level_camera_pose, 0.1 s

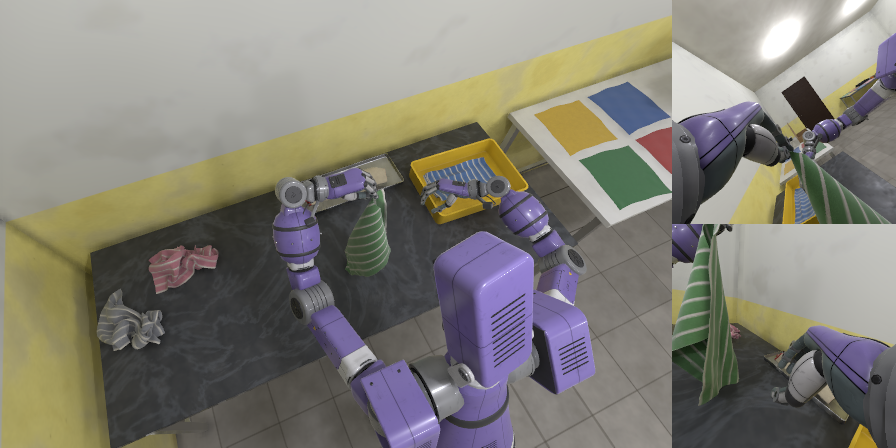R 317 1051 659, -54 82 -20, -77 -37 52, 32, tips 15 23 124, 21 70 126, 4 70 125, -12 71 122. L 95 807 539, 65 74 18, -71 67 -20, 0, tips 14 -48 123, 22 -53 126, 4 -46 125, -12 -47 121. Base. Camera 1308, 0 87 49, 100 0 0
R579763415446582480423463552032t500500500i500500500m500500500r500500500 L524702385565574518429567480000t500500500i500500500m500500500r500500500 B500500500

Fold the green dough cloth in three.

L525706385565574518429567481000t506467480i497524488m501510494r500499500
